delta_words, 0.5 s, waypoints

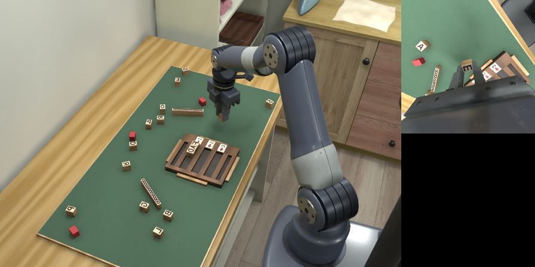R 78 987 1104, 0 100 1, 59 0 -81, 23. Base. Camera 1079, 0 70 72, 100 -1 0

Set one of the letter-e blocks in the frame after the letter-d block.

R left 91 down 1 near 120 ccw 25 close 13 B500500500
